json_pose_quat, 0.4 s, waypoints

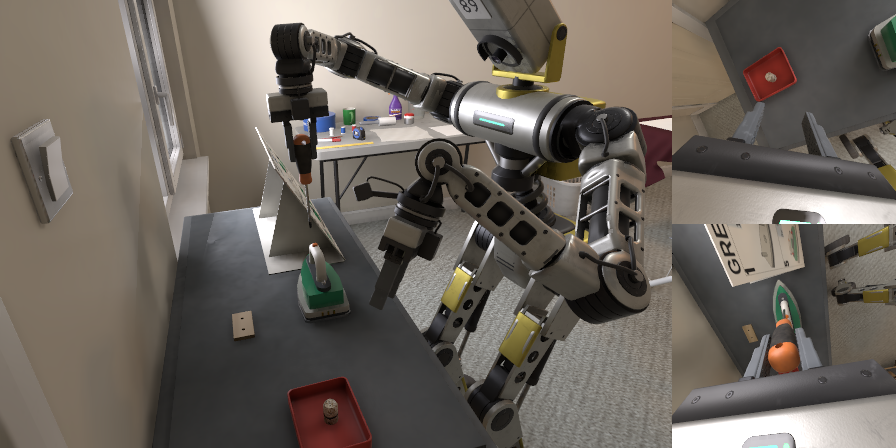R 502 -100 321, -3 1 -100, -98 19 3, 33. L 507 240 193, 41 2 -91, -69 -65 -32, 54. Base. Camera 783 717 574, -35 -83 -43, -91 41 -4
{"right": {"position": [0.502, -0.100, 0.321], "rotation": [0.007, 0.635, -0.772, -0.013], "gripper": 0.033}, "left": {"position": [0.507, 0.240, 0.193], "rotation": [0.095, -0.889, 0.407, -0.187], "gripper": 0.054}, "base": [0.000, 0.000, 0.000]}

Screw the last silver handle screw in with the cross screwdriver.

{"right": {"position": [0.514, -0.017, 0.315], "rotation": [0.004, 0.645, -0.764, -0.003], "gripper": 0.000}, "left": {"position": [0.508, 0.240, 0.193], "rotation": [0.094, -0.889, 0.407, -0.187]}}
